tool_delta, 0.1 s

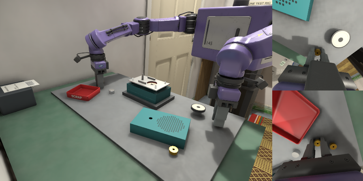R -173 301 715, 0 100 0, -46 0 89, 22. L 269 294 422, 1 100 0, 29 0 96, 22. Base. Camera 325, 1 42 91, 100 -2 0

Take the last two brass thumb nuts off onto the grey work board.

R500500500500500500492 L501500506500500500491 B500500500
